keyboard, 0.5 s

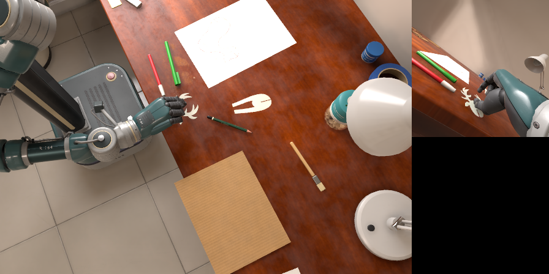R -85 878 344, 60 71 36, 61 -70 37, 6, tips 15 33 123, 15 64 126, 6 44 74, -10 41 66, -21 39 60. Camera 1650, -1 96 29, 100 1 0

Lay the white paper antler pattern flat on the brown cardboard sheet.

> a29 r7 s28 e2 z16 thumb 0 -3 1
